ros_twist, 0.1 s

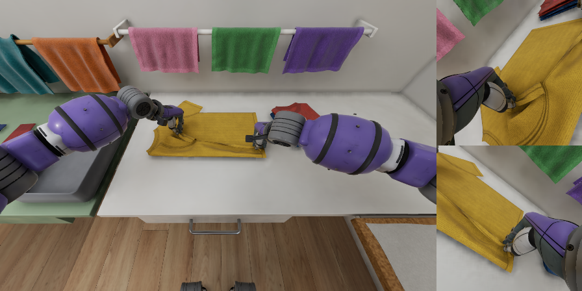R 531 -144 826, 0 0 -100, 100 0 0, 0, tips 16 43 124, 23 55 127, 3 45 123, -12 47 122. L 607 159 829, 0 0 -100, -87 50 0, 0, tips 16 -39 125, 22 -50 126, 8 -49 124, -12 -47 122. Base. Head 0 52. Camera 168 0 1288, 62 0 -78, 0 -100 0

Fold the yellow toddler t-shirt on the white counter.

right_twist: {linear: {x: 0.010, y: 0.000, z: 0.000}, angular: {x: 0.00, y: 0.00, z: 0.00}}
right_gripper: {position: 0.000}
right_thumb: {thumb_x: -0.004, thumb_y: -0.060, thumb_z: 0.053}
right_index: {index_x: 0.007, index_y: 0.045, index_z: 0.028}
right_middle: {middle_x: -0.002, middle_y: 0.029, middle_z: 0.011}
right_ring: {ring_x: 0.000, ring_y: 0.025, ring_z: 0.000}
left_twist: {linear: {x: 0.005, y: 0.000, z: -0.004}, angular: {x: 0.00, y: 0.00, z: 0.00}}
left_gripper: {position: 0.000}
left_thumb: {thumb_x: -0.010, thumb_y: 0.056, thumb_z: 0.044}
left_index: {index_x: 0.006, index_y: -0.049, index_z: 0.030}
left_middle: {middle_x: 0.000, middle_y: -0.034, middle_z: 0.020}
left_ring: {ring_x: -0.005, ring_y: -0.030, ring_z: 0.000}
cmd_vel: {linear: {x: 0.000, y: 0.000}, angular: {z: 0.00}}
head: {pan: 0.00, tilt: 0.00}
